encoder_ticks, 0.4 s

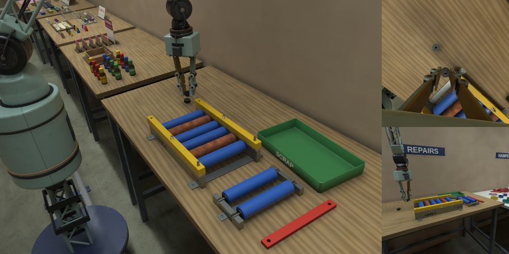R joints 16 38 124 -3 19 -48, 627 -181 111, -1 -2 -100, 57 -82 0, 28. Torso joints 244. Base. Camera 71 -1301 715, 37 76 -54, 86 -49 -10
2234,2475,3453,2012,2270,1500,28,244,0,0,2048

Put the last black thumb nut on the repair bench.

2225,2532,3452,2042,2209,1565,0,244,0,0,2048
